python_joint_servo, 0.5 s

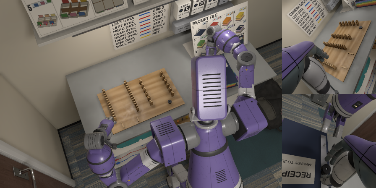R joints 123 38 -106 51 -56 108 41, 527 -297 95, 0 0 -100, -89 46 0, 34, tips 15 22 124, 24 71 125, 7 71 125, -10 40 66. L joints 6 55 85 126 108 -116 -14, 240 420 255, 0 0 -100, -86 50 0, 96, tips 15 12 123, 21 -106 124, 4 -106 125, -13 -107 122. Torso joints 356. Base. Camera -198 367 1432, 45 -12 -89, -32 -95 -4
right.servo_j([2.146, 0.657, -1.843, 0.884, -0.982, 1.890, 0.710])
right.gripper.move(0.034)
right.move_thumb(0.015, 0.022, 0.124)
right.move_index(0.024, 0.071, 0.125)
right.move_middle(0.007, 0.071, 0.125)
right.move_ring(-0.010, 0.040, 0.066)
left.servo_j([0.103, 0.964, 1.487, 2.204, 1.883, -2.016, -0.249])
left.gripper.move(0.096)
left.move_thumb(0.015, 0.012, 0.123)
left.move_index(0.021, -0.106, 0.124)
left.move_middle(0.004, -0.106, 0.125)
left.move_ring(-0.013, -0.107, 0.122)
torso.move(0.356)
base.move(0.000, 0.000, 0.000)

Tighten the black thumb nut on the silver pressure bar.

right.servo_j([2.139, 0.656, -1.859, 0.883, -0.976, 1.872, 0.700])
right.gripper.move(0.033)
right.move_thumb(0.015, 0.024, 0.124)
right.move_index(0.024, 0.070, 0.125)
right.move_middle(0.007, 0.069, 0.125)
right.move_ring(-0.009, 0.040, 0.066)
left.servo_j([0.103, 0.965, 1.488, 2.204, 1.883, -2.016, -0.249])
